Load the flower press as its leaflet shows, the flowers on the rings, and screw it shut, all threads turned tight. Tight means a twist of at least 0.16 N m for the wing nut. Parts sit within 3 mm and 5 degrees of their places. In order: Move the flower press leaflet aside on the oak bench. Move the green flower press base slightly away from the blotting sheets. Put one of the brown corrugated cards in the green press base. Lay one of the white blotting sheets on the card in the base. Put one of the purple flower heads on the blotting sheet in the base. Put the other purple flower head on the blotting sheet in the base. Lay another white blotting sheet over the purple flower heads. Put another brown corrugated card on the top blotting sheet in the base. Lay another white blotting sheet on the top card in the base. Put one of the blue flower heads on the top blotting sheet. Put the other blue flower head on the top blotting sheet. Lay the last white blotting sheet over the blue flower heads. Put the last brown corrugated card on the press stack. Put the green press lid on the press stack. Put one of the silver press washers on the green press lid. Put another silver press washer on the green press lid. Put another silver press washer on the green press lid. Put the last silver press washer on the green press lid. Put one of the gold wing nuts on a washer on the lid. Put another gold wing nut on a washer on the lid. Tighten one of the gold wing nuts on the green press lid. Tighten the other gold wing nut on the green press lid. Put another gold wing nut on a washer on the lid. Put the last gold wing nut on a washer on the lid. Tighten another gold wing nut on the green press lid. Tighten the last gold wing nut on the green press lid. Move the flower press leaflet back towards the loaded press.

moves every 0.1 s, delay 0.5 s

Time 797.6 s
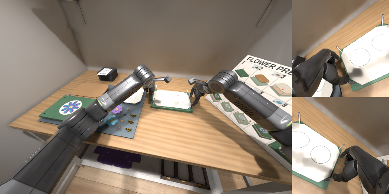C541 R572599360493600503515498599043t515507625i515586626m506544574r490540566l479539560e618575274 L510599369506600501485502401043t515493624i515414625m506457574r490460566l479461560e442578301 E500530

R439498491501482499500 L450498489500507501500
R440498491501482499500 L450499489500507501500
R439499491501482499500e471499520 L450498490500506501500e459503485
R439499491500482499500e469497521 L449499490500506501500
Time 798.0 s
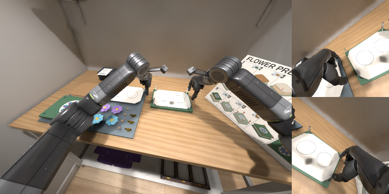C541 R563587358493600502507498600043t515507625i515586626m506544574r490540566l479539560e614570280 L503587368506600501481502402044t515493624i515413625m506457574r490460566l479461560e437572302 E500530

R439499491500482499500e467498520 L449499490500506501500
R439499491500482499500e464499519 L449500489500507501500
R440498492501482499500 L451498490500506501500
R440498491501482499500 L451498490500506501500
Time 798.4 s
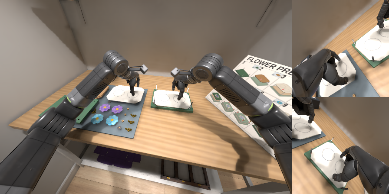C541 R540585355494600501483498598043t515507625i515586626m506544574r490540566l479539560e605570288 L485585364505600501473502404044t515493624i515413625m506457574r490460566l479461560e421575298 E500530

R440499491501482500500 L451499490500506501500
R440499491501482500500 L450499489500507501500
R441499491501482500500 L451499489500507501500
R441499491501482499500 L451498490500506501500
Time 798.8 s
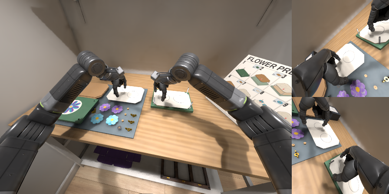C541 R516585352496600500459498591043t515507625i515586626m506544574r490540566l479539560e592569295 L465585360504600501465502406044t515493624i515413625m506457574r490460566l479461560e405577290 E500530

R442501491501482499500 L452499490500506501500
R444505491501483499500e454494502 L454499490500506501500
R456515493501487500500e465501499 L464499492500505501500
R470524495501491500500e478504498 L475498494500503501500
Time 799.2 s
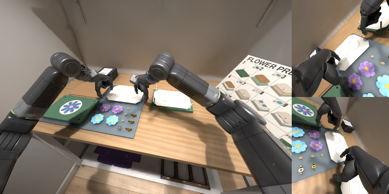C541 R493585349497600500438498578043t515507625i515586626m506544574r490540566l479539560e576568301 L445585357502600501457502410044t515493624i515413625m506457574r490460566l479461560e393577281 E500530

R486527497500495501500e492505499 L488498497
R496520499e500503500
R501511500
R501504499
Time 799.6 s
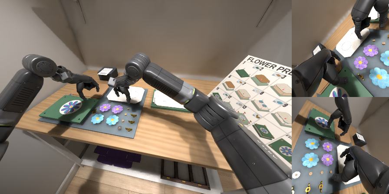C541 R470586346499600500420499561043t515507625i515586626m506544574r490540566l479539560e557566304 L426585353501600501449502414044t515493624i515413625m506457574r490460566l479461560e385576272 E500530

hold
hold
R501499499
hold
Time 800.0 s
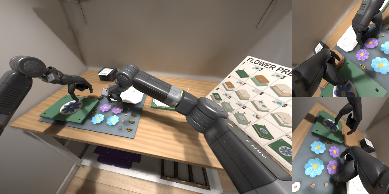C541 R461595345499600500415499553043t515507625i515586626m506544574r490540566l479539560e553567303 L419585352501600501447501415044t515493624i515413625m506457574r490460566l479461560e382576269 E500530

hold
hold
hold
R502499499 L502498499
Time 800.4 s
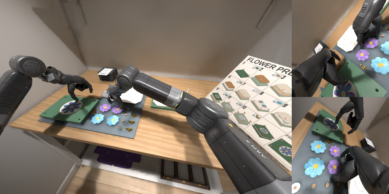C541 R461597345499600501416499553043t515507625i515586626m506544574r490540566l479539560e553568303 L419585352501600501447501415044t515493624i515413625m506457574r490460566l479461560e382576269 E500530

R503499499
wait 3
R501503498
R502507498
R503512498
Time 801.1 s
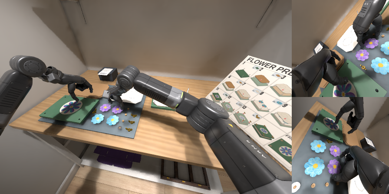C541 R461597345499600501416499554043t515507625i515586626m506544574r490540566l479539560e553568303 L419585352501600501447501415044t515493624i515413625m506457574r490460566l479461560e382576269 E500530

R502513498
R501513498
R501510499
R501505499
R501501499
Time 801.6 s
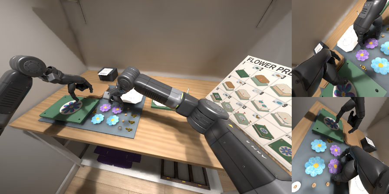C541 R462598345499600500416499554043t515507625i515586626m506544574r490540566l479539560e554569303 L419585352501600501447501415044t515493624i515413625m506457574r490460566l479461560e383576269 E500530

hold
Rt500501500i500498500
Rt500503500i500496500
Ri499496500
